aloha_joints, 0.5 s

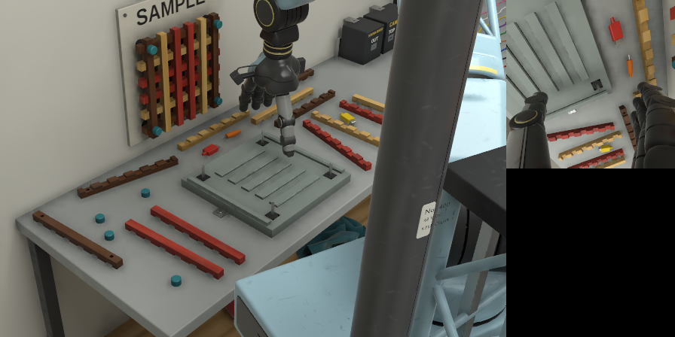R joints 29 44 23 101 -29 34 16, 747 -148 921, 9 -2 -100, 99 -9 10, 152, tips 0 -90 177, 30 91 178, 0 89 179, -30 91 178. Torso joints 558. Camera -377 513 1676, 73 -40 -56, -47 -88 2
[0.504, 0.772, 0.396, 1.770, -0.498, 0.599, 0.274, 1.00, 0.000, -0.090, 0.177, 0.030, 0.091, 0.178, 0.000, 0.089, 0.179, -0.030, 0.091, 0.178, 0.558]

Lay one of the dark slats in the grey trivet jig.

[0.573, 0.824, 0.455, 1.653, -0.500, 0.688, 0.093, 0.85, 0.000, -0.077, 0.176, 0.030, 0.075, 0.178, 0.000, 0.073, 0.178, -0.030, 0.075, 0.178, 0.558]
